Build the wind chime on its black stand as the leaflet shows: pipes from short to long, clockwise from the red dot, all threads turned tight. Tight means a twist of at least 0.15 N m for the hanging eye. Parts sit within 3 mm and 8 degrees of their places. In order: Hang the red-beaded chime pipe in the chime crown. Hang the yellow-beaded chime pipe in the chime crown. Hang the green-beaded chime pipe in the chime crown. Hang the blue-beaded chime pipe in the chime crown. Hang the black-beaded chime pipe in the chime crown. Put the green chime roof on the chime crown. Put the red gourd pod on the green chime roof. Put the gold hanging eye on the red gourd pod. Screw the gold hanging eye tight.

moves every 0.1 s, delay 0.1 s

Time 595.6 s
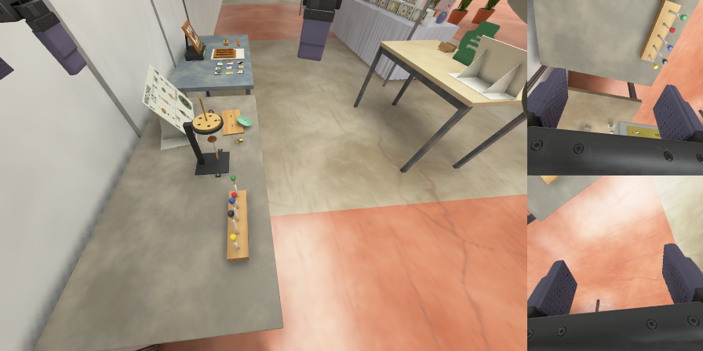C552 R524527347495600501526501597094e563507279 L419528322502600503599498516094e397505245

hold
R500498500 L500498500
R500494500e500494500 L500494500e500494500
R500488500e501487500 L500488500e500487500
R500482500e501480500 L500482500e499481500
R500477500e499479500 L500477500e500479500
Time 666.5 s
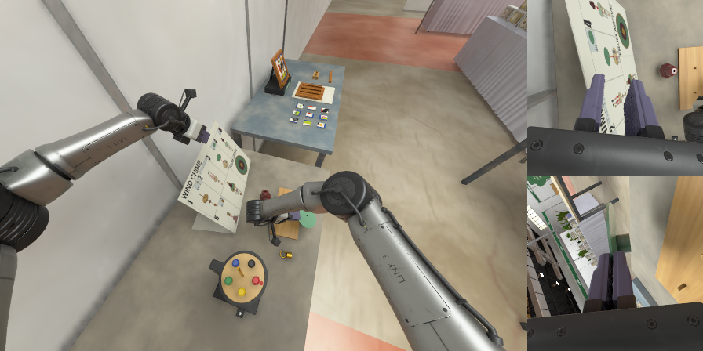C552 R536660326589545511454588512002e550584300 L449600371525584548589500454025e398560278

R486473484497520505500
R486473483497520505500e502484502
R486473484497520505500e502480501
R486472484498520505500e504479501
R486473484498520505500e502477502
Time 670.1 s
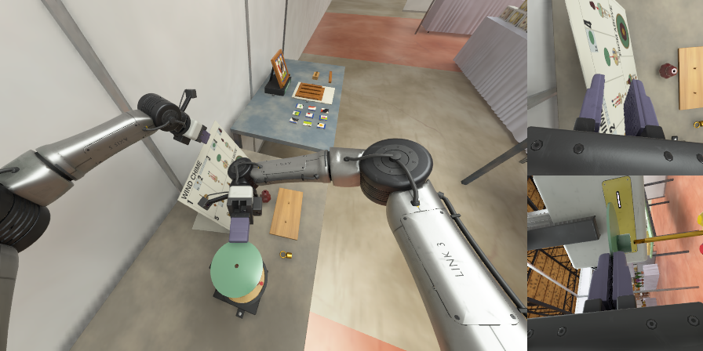C552 R488593279499496400500600496002e561564302 L449600371525584548589500454025e398561278

R500505500
hold
hold
R500500500
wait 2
R500514500e497506500
R500528500e493516501
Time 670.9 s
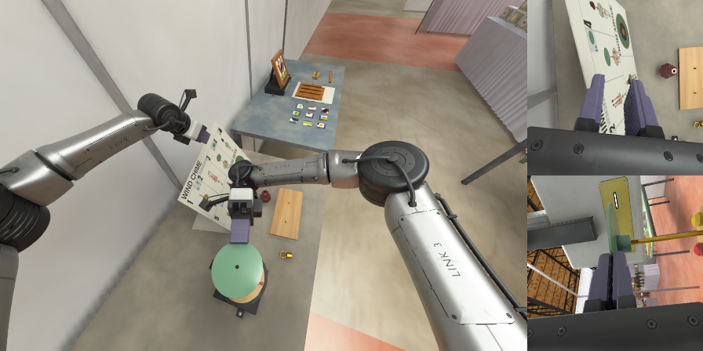C552 R488595279499496400501600496002e561565302 L449600371525584548589500454025e398560278

R500537500e492521500
R500536500
R500536500
R500532500
R500526500
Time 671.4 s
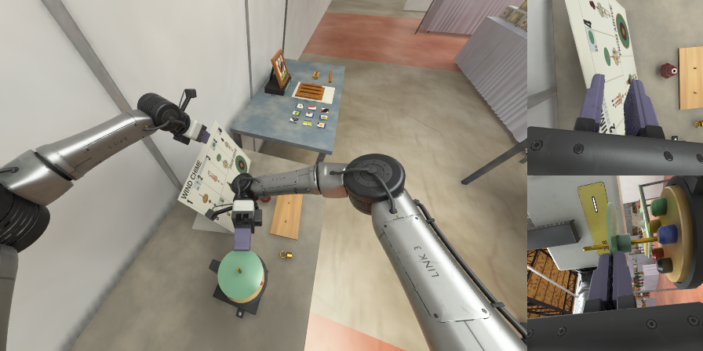C552 R488611279499495400501600495002e557575302 L449600371525584548589500454025e398560278

R500518500
R500509500
hold
R500500500
hold
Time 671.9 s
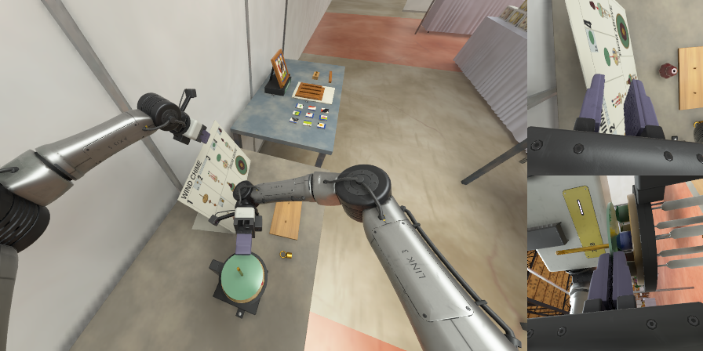C552 R488619279499496400501600496002e556581301 L449600371525584548589500454025e398560278

R500500500500500500511
hold
hold
hold
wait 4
R500500518e494500499
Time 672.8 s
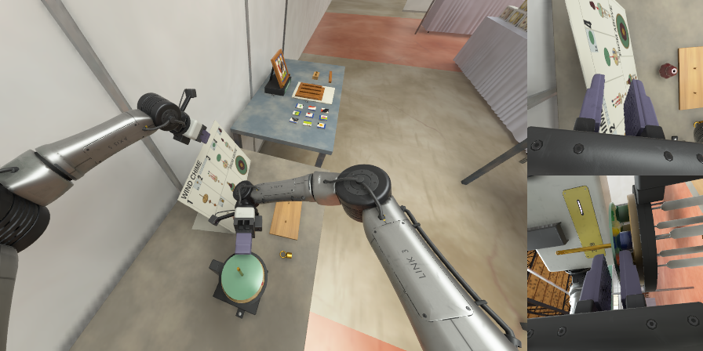C552 R488619279499496400501600496013e556581301 L449600371525584548589500454025e398560278

R501501535501500500540e488501498
R501505539506503500540
R502510531511506500540
R503515525515508499540
R504516523517509498540
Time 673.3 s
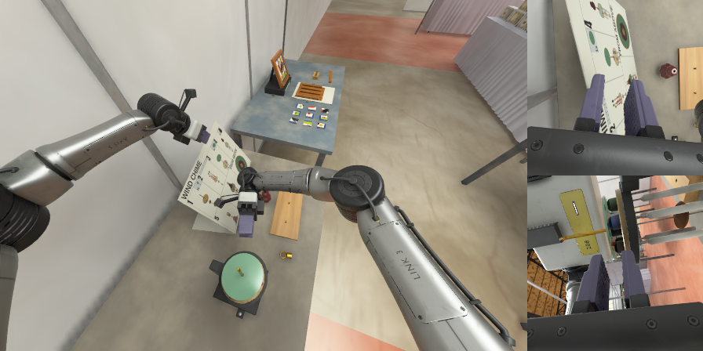C552 R489622294494506400501600506022e553581301 L449600371525584548589500454025e398560278

R503516523517509499500
R503516524517509499500
R504517523517509499500e506489502
R504516523517509499500
R504516523517509499500
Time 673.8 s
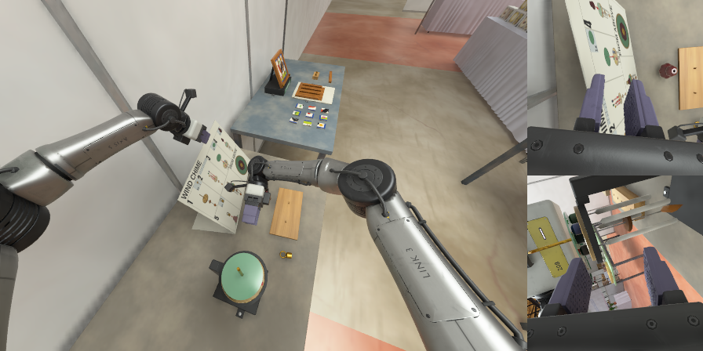C552 R491630305479535409507594534057e556577302 L449600371525584548589500454025e398560278

R503516524518509498500
R504516524518510498500
R504515524517510499500
R504515524517509499500
R504515525517509499500
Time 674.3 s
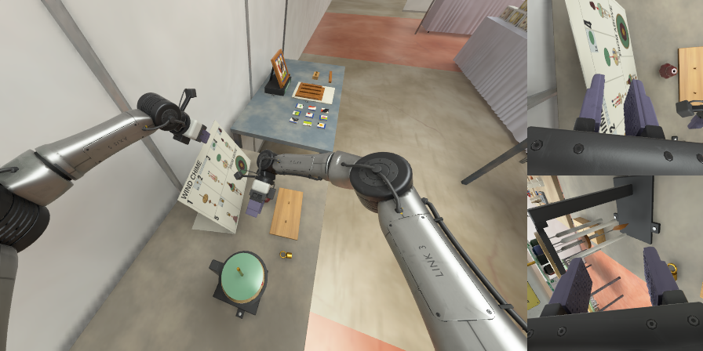C552 R493638318466561428516579559057e561572302 L449600371525584548589500454025e398560278

R503515525517509499500e512499499
R504515525517509499500
R504515525518509499500
R504515525518509498500
R505514526517509498500
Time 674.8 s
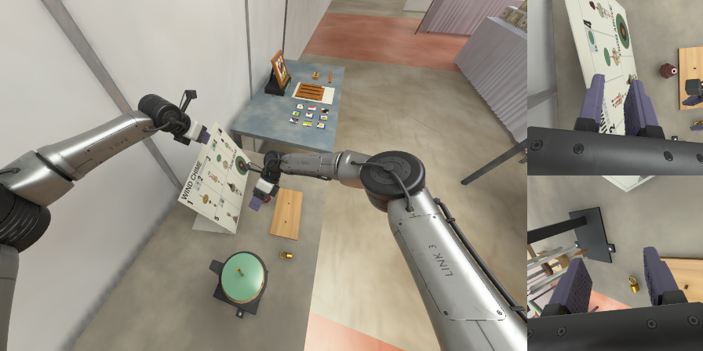C552 R495647331458580456529557577057e566572302 L449601371525584548589500454025e397561278

R505514526517510499500
R505514526517510499500e508501500
R505514525517509499500e506501500
R505513525517509498500e505502500
R505512526518509498500e503501500 Le500499500
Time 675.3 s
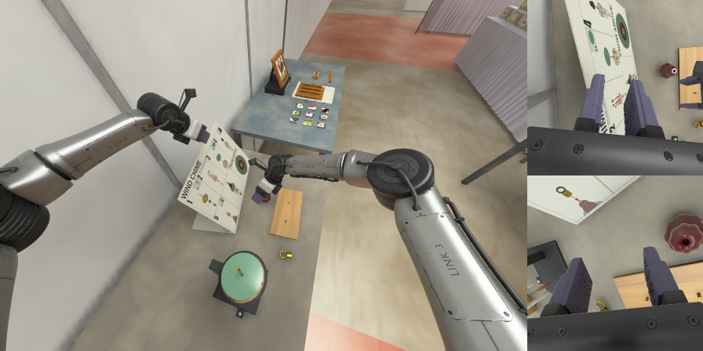C552 R497653344456589488543532584057e569570302 L449600371525584548589500454025e397560278

R505513526518509499500e501503500 Le500499500
R506513525517509499500e497501500
R506513525517510499500e492501501
R505512524516509499500e488499500
R503507515511505499500e489498501
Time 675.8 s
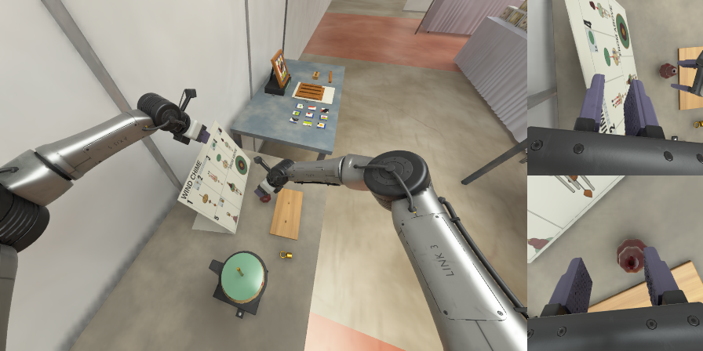C552 R500660357459588523558505581057e569571302 L449600371525584548589500454025e398560278

R501502506
hold
hold
hold
hold
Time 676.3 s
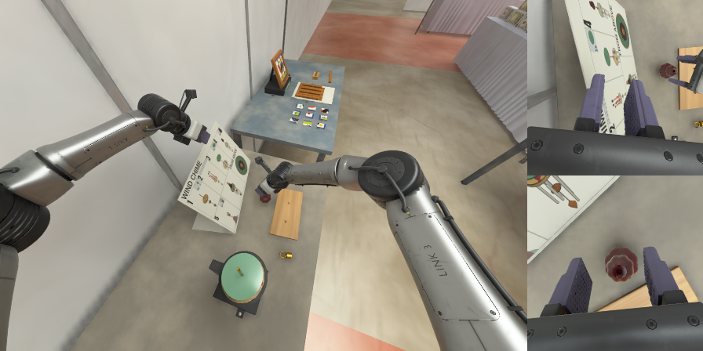C552 R501662360460587530560500580057e566571302 L449601371525584548589500454025e398560278

hold
R500517500e502519499
R499532500e501536498
R500536498e503539496
R500523500e503528496
R501512501
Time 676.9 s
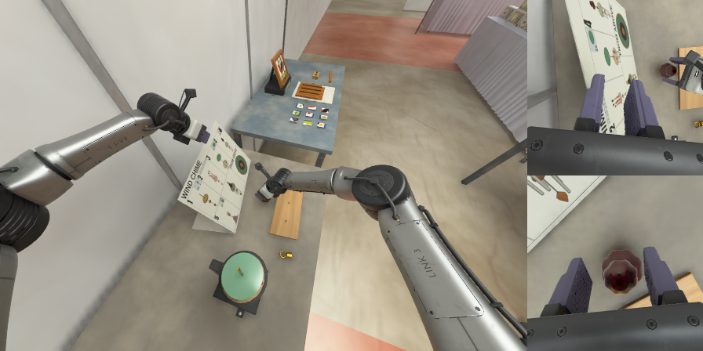C552 R500672359460587530560500580057e566581301 L449600371525584548589500454025e398560278

R501504501
hold
R500500500500500500468
hold
R500500500
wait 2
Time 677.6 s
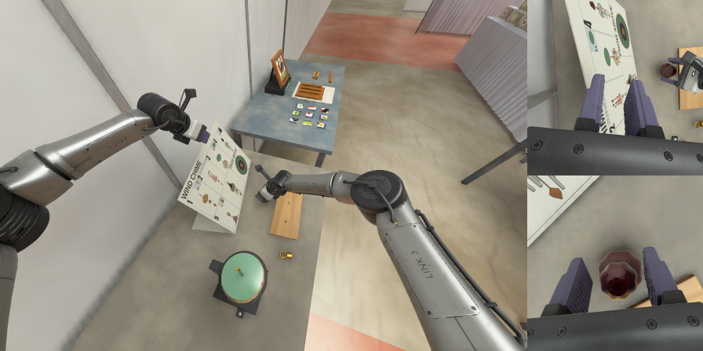C552 R500674360460587530560500580052e567585301 L449600371525584548589500454025e398560278

hold
hold
hold
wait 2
R500487500e508495500
R500472499e514484501
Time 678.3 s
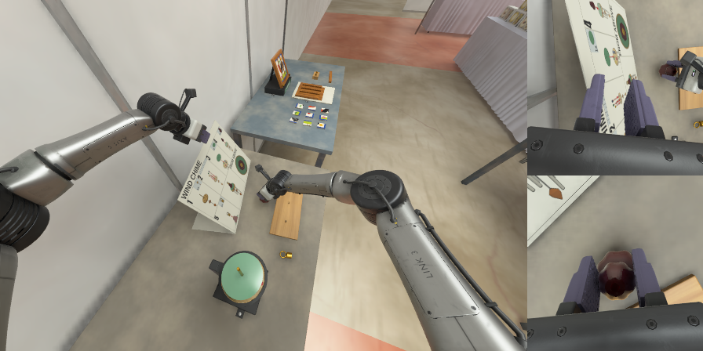C552 R501674360460587530560500580036e567585301 L449600371525584548589500454025e398560278

R500457495500498500500
R498452488500495500500
R495454475500491500500
R493459464499487500500
R492462458499485500500
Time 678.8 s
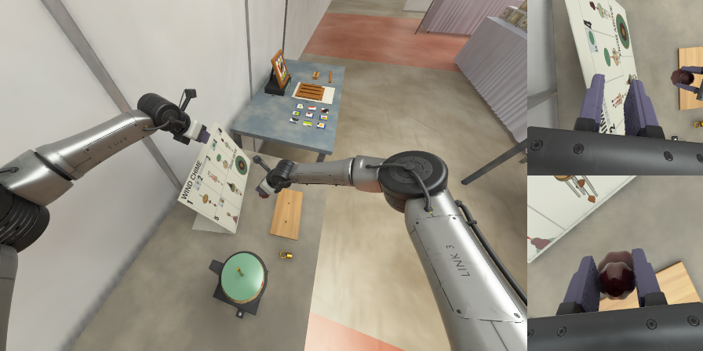C552 R499653352458587527553499585036e575571301 L449600371525584548589500454025e398560278

R492462457499484501500
R492461457500484501500e516471494
R493462457500484500500e514471493
R493462458499485500500
R493462458499485500500
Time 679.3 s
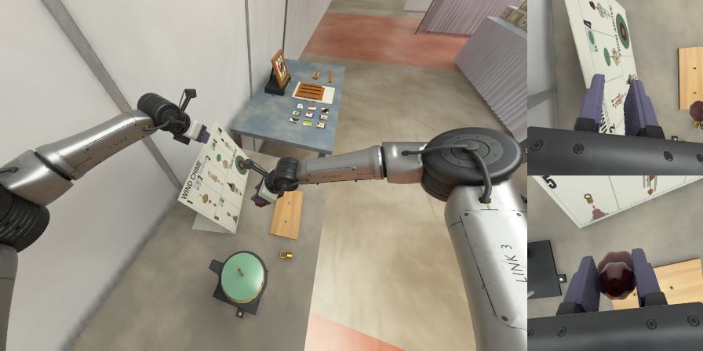C552 R496633331452587515528499596036e584555298 L449600371525584548589500454025e398560278

R492462457499484500500
R492462457500484500500
R493462457500484500500
R493461457499484500500e505479492
R493462457499484500500
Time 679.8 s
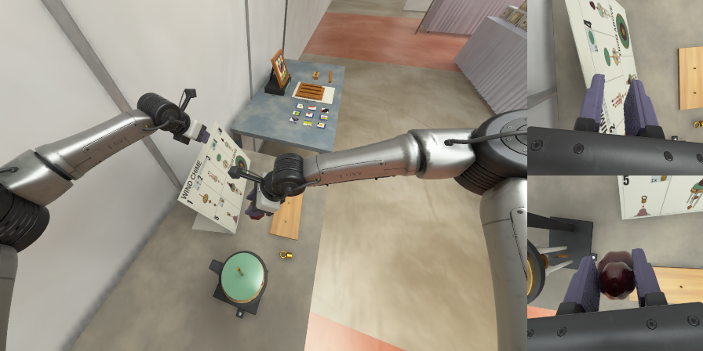C552 R492613309450587501502499600036e590545295 L449600371525584548589500454025e398560278

R493462458499484500500
R493463457500483500500
R493463457500483500500
R493464456499484500500
R493464455499485500500
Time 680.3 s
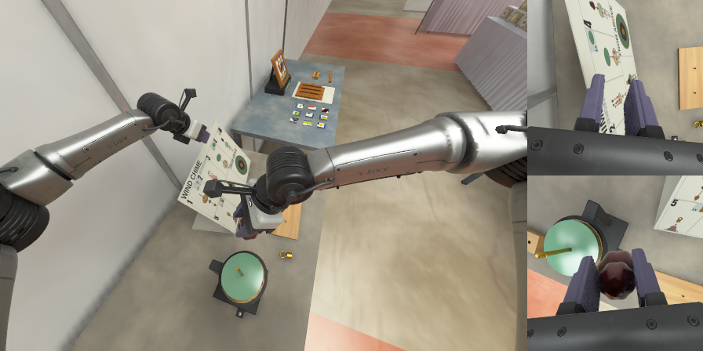C552 R489594288452587488474499596036e591536291 L449600371525584548589500454025e398560278

R493466454499485500500e491482495
R493470455500486500500
R494486466499489500500
R496503478499493500500
R498508491
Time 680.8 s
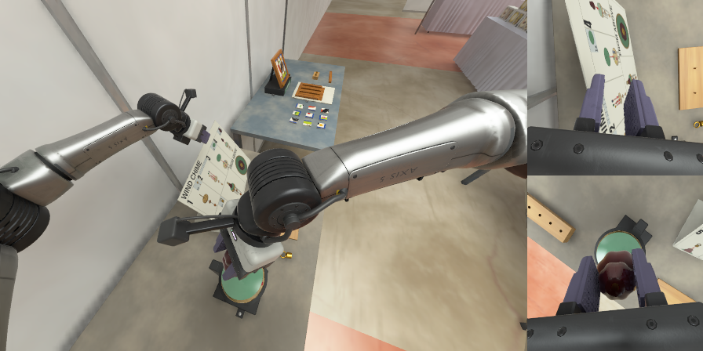C552 R486582268456587477453500588036e586528289 L449600371525584548589500454025e398560278

R500503497
hold
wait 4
R499500500
hold
hold
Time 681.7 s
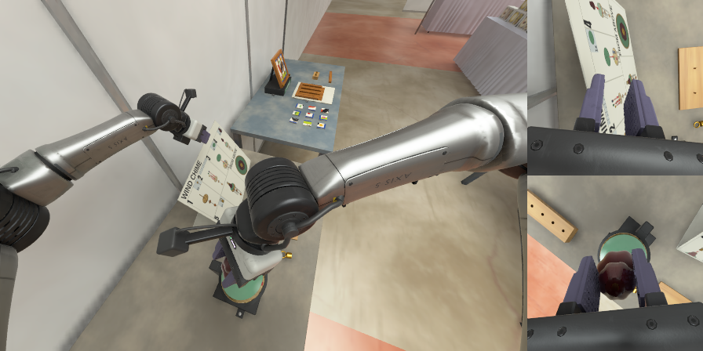C552 R486584266457587476452500588036e585529290 L449600371525584548589500454025e398560278

hold
R500502500
R500504500
R500505500
R500505501
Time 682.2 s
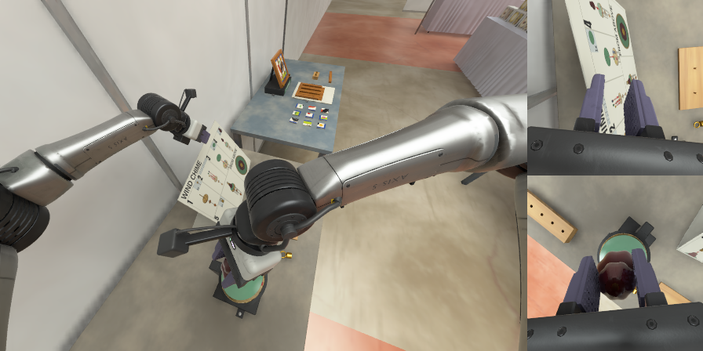C552 R485585266456587476452500588036e585529290 L449600371525584548589500454025e398560278

R500505501
R500505500
hold
hold
hold
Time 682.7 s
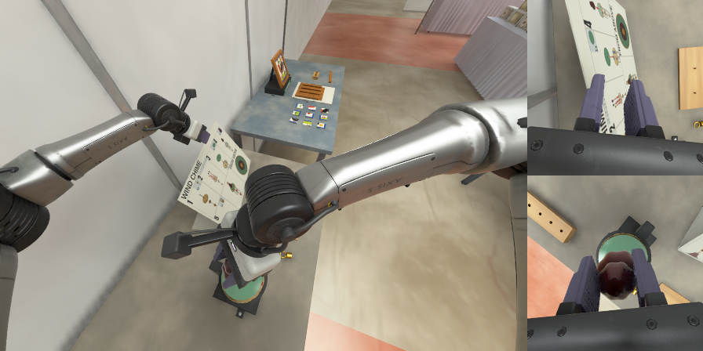C552 R485587266457587476452500588036e584530291 L449600371525584548589500454025e398560278

R500515500
R500531501
R500540500e492514508
R500537500e491511507
R501530500e492509505
R501521500
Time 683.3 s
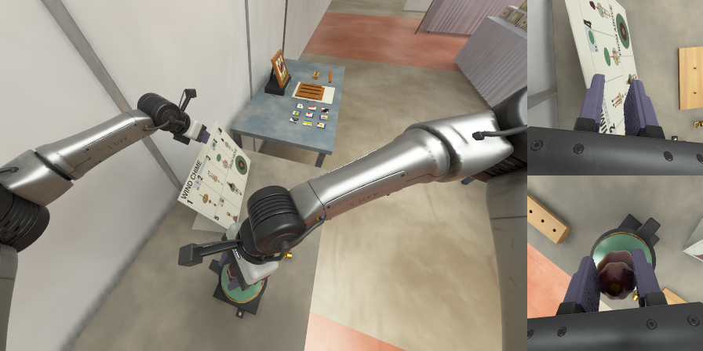C552 R485601266456587476452500588036e581535294 L449600371525584548589500454025e398560278

R500511500
R500503500
hold
hold
R500500500500500500514
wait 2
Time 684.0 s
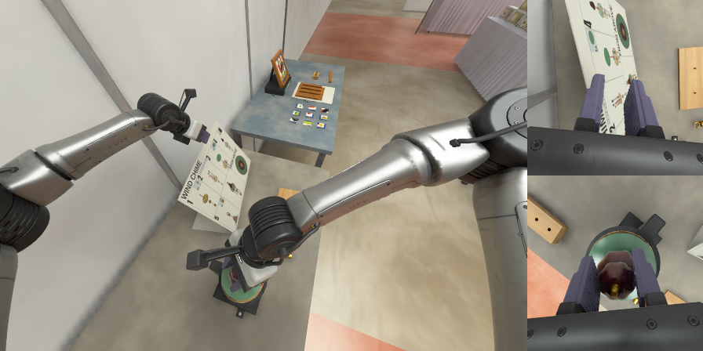C552 R485607266456587476452500588036e580537295 L449600371525584548589500454025e398560278

hold
hold
hold
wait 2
R511491507500497500482
R522484513500494500500
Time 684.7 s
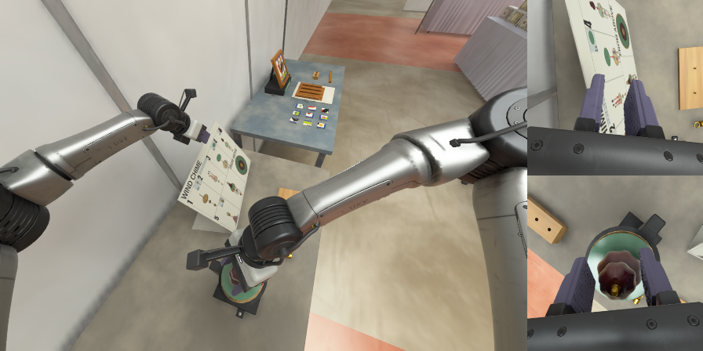C552 R485607266457587476452500588050e580537295 L449600371525584548589500454025e398560278

R526488515499489500500
R523500512498484500500
R520507511497480499500
R520508511497480499500
R521510511497480499500
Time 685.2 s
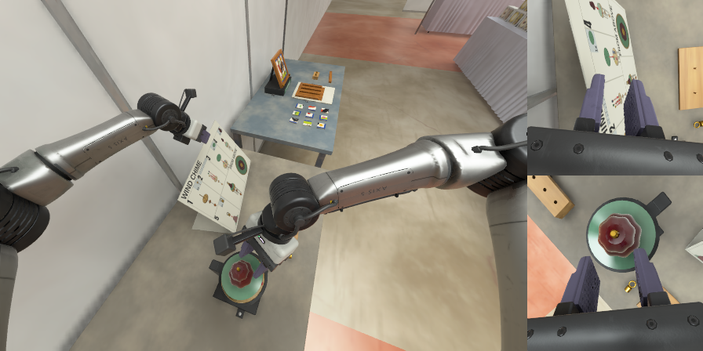C552 R497603272463586465434502575035e593546294 L449600371525584548589500454025e398560278

R521513511497480500500e507518501
R519518511498480499500
R518520510498480499500
R515519508497480499500
R511517505497480500500
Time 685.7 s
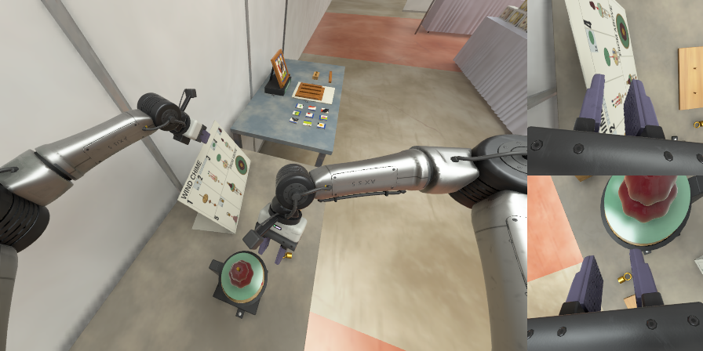C552 R507611278479584451412506547032e596557295 L449600371525584548589500454025e398560278

R509516504498480499500
R509517504498480499500
R510518505498480499500
R509519504498480500500e486510505
R509519504498480500500
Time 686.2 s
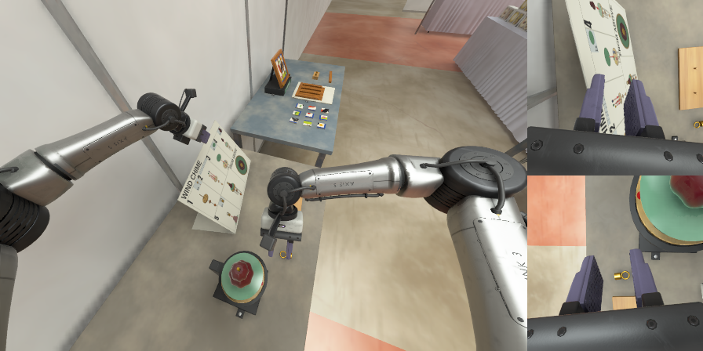C552 R512620281499582443401508513032e592564297 L449600371525584548589500454025e398560278

R509520505497480499500
R509523504497480499500
R508523504498480499500
R508523505498480499500
R509523505498480499500
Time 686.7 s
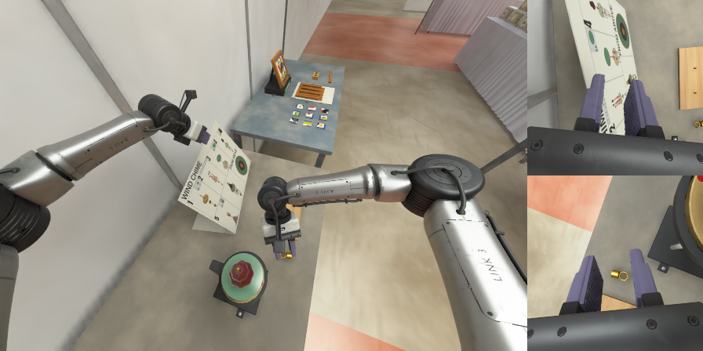C552 R517631283521579442403509477032e585572299 L449601371525584548589500454025e398561278

R509523505498480500500
R509523505498480500500e486510502
R508523506498480499500e485509502
R508523506498480499500e485509502
R507523506497480500500e487512501
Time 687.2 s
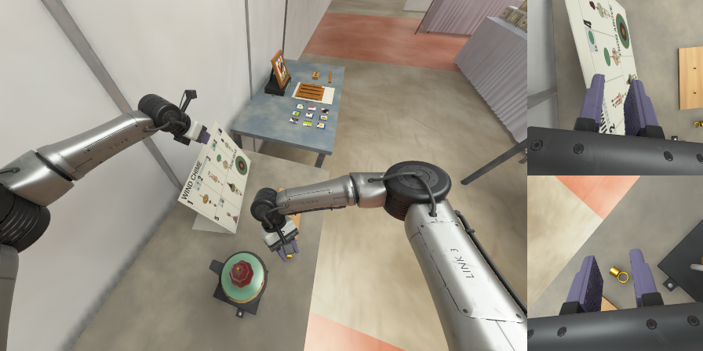C552 R521643286541576450417508444032e578578301 L449601371525584548589500454025e398561278

R508523505497480500500e486509501
R508523506498480500500e488510500
R508523507498480499500e488510500
R508523506498480499500
R507523506498480500500
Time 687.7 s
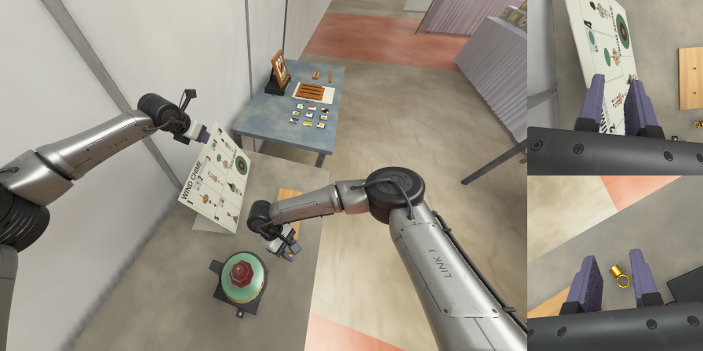C552 R526655289557574464442505418032e572583301 L449600371525584548589500454025e398560278

R507523506498480500500
R507523506498480500500
R507523506498480499500
R506522506498481499500
R504514504498487500500
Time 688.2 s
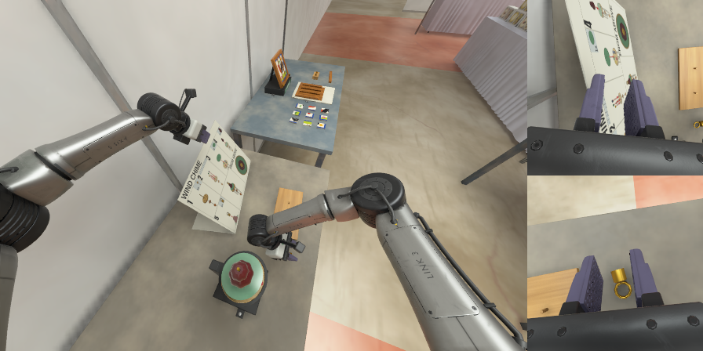C552 R529666292567572483475501403032e566588300 L449600371525584548589500454025e398560278

hold
R501500501
hold
hold
hold
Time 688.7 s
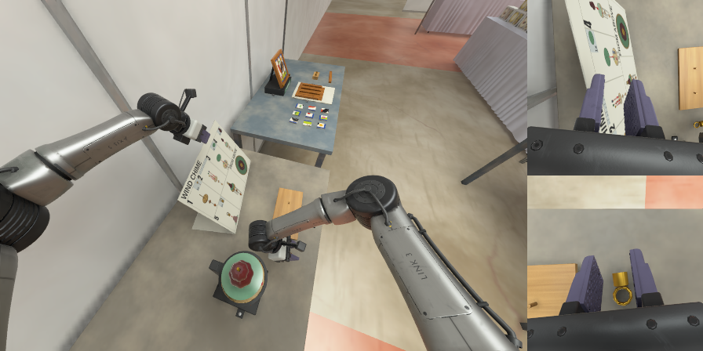C552 R530670293569572490486499401032e565589300 L449600371525584548589500454025e398560278

R500517500
R500533501
R500534500
R500522500
R500511501501500500500
hold
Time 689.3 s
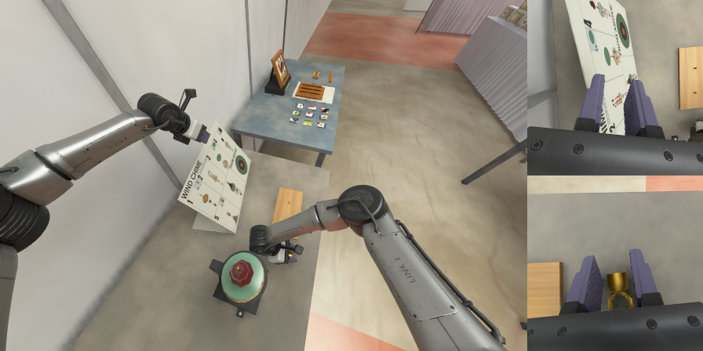C552 R530681293569572490486499401032e562597298 L449600371525584548589500454025e398560278

hold
R500500499500500500480
hold
hold
hold
hold
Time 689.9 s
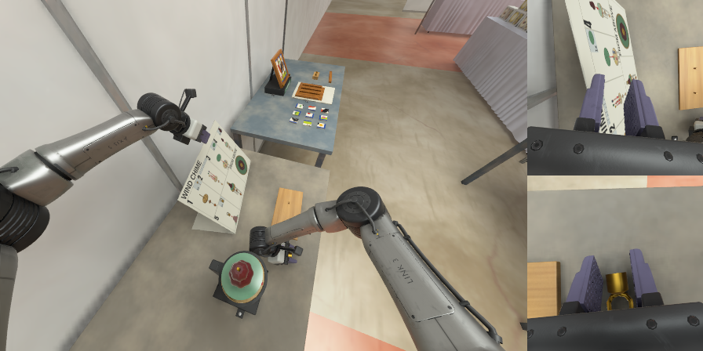C552 R530683293569572490486500401031e562598298 L449600371525584548589500454025e398560278

hold
hold
hold
R500485500
R500470500
R500460501501503500500
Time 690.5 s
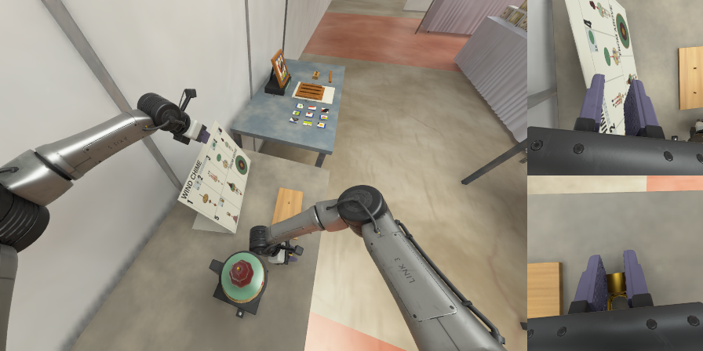C552 R530679293569572490486500401021e562596298 L449600371525584548589500454025e398560278

R500462500502507499500
R500470500505512497500
R500481499506516496500
R500487498507519496500
R500487498508519496500
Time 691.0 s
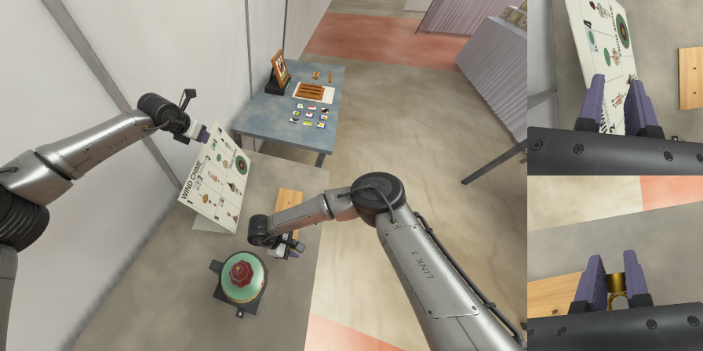C552 R530664293569570482468508406021e567587301 L449600371525584548589500454025e398560278

R500487499508519496500
R499487499507519496500
R499487499507519496500
R500487499507518496500
R500488499508518497500e506489501
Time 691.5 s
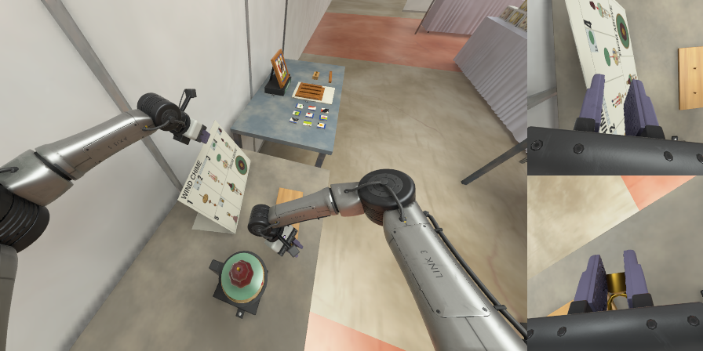C552 R530657292565569469440523424021e570584301 L449600371525584548589500454025e398560278

R499488498508518497500e506489501
R499487499507519496500
R499487499507519496500
R499487499507519496500
R499488499508518496500
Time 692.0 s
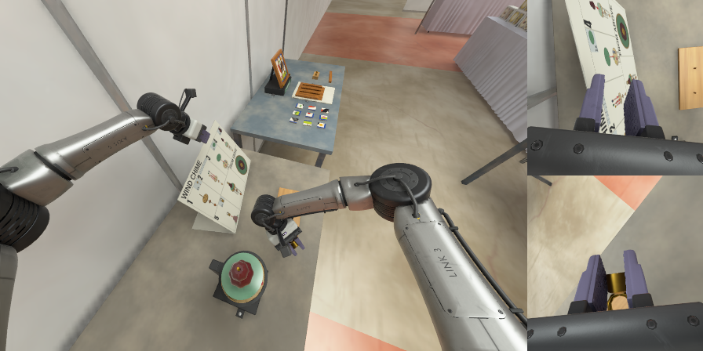C552 R530650291558570458421537451021e574580301 L449600371525584548589500454025e398560278

R499489499507518496500
R499488499507519497500
R498488499507519497500
R498489499508519496500
R498490499508518496500
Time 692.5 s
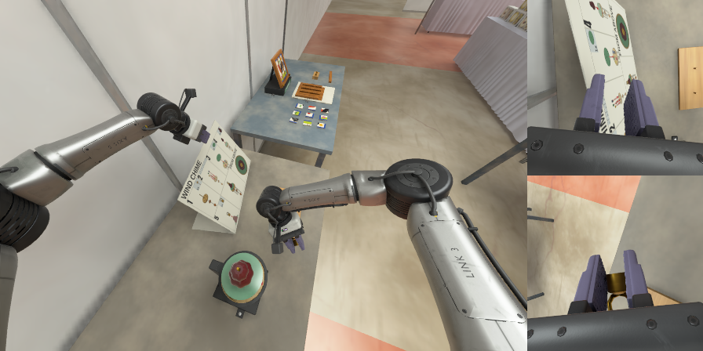C552 R529645291547573450413546485021e579576300 L449600371525584548589500454025e398560278

R498490499508518496500
R499490500507518496500e511489498
R498491500507519497500e510489498
R498491499507519497500e510489498
R498492499508519496500
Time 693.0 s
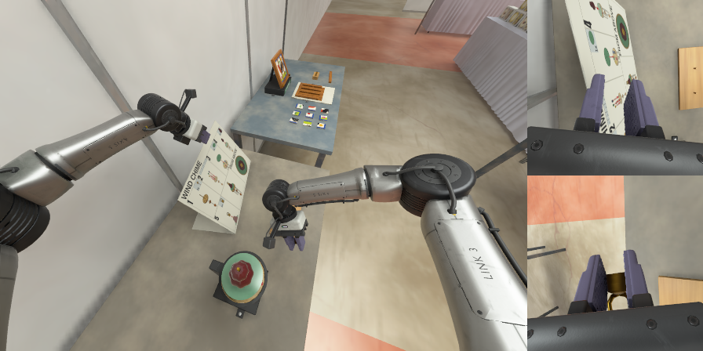C552 R528640290535577446417552520021e584571300 L449601371525584548589500454025e398560278

R497491499508518496500
R497490499507518496500
R496486499507518497500
R494484498507519497500
R493484497508519496500
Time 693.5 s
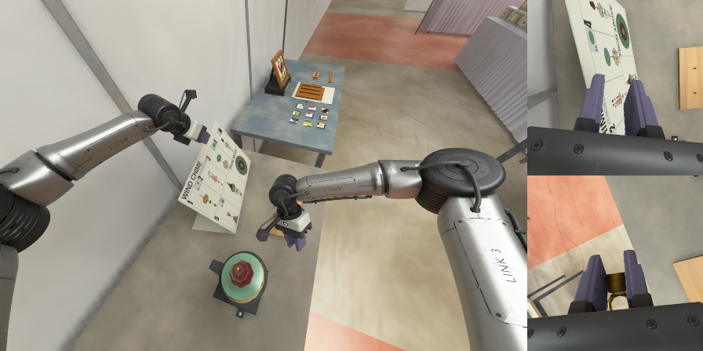C552 R526635290523582448433552552021e589566298 L449601371525584548589500454025e398561278

R492486496508519496500e504483497
R490488495507518496500e501484498
R489488495507518497500e500485498
R487486494507518497500
R486485492507519496500
